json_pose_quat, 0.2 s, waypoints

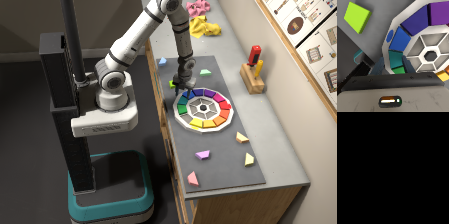R 430 85 71, 0 -1 -100, 85 -53 1, 50. Base. Camera 26 -1119 1311, 18 65 -74, 98 -20 6
{"arm": {"position": [0.430, 0.085, 0.071], "rotation": [0.006, 0.876, 0.483, -0.004], "gripper": 0.050}, "base": [0.000, 0.000, 0.000]}

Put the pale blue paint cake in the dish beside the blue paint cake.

{"arm": {"position": [0.418, 0.195, 0.080], "rotation": [0.006, 0.875, 0.485, -0.004], "gripper": 0.051}}
